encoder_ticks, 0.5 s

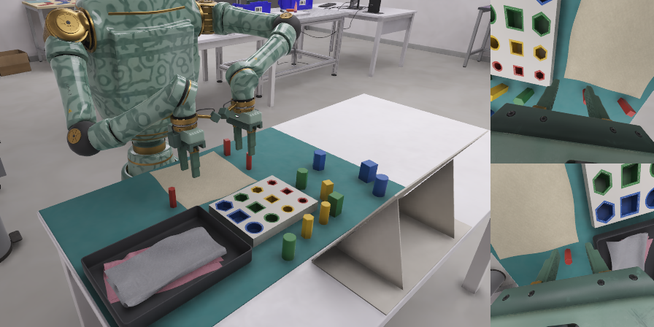R joints 45 15 -40 106 141 164 68, 469 -116 864, 8 -1 -100, 100 -5 8, 49. L joints 99 23 -109 101 105 -83 11, 476 76 866, 9 -1 -100, -100 4 -9, 49. Torso joints 297. Base. Camera 1207 -578 1367, -65 58 -49, 66 75 1
2565,2224,1588,3252,3652,3913,2823,49,3172,2310,812,3194,3246,1099,2178,49,297,0,0,2048

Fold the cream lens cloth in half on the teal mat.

2449,2282,1534,3387,3697,3890,2956,49,3126,2323,764,3320,3176,1122,2284,49,297,0,0,2048
